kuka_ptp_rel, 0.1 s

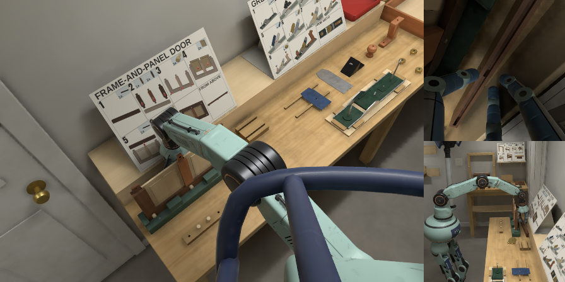R joints -23 60 55 -3 54 -1, 648 273 921, 13 4 -99, 90 42 13, 28, tips 0 -33 146, 11 12 154, -16 7 155. Torso joints 322. Base. Camera 26 263 1890, 56 -11 -82, -32 -94 -10

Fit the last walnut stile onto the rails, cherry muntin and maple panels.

PTP_REL {A1 -0.05, A2 -0.13, A3 0.46, A4 -0.30, A5 -0.49, A6 0.23}
GRIP(28.8)
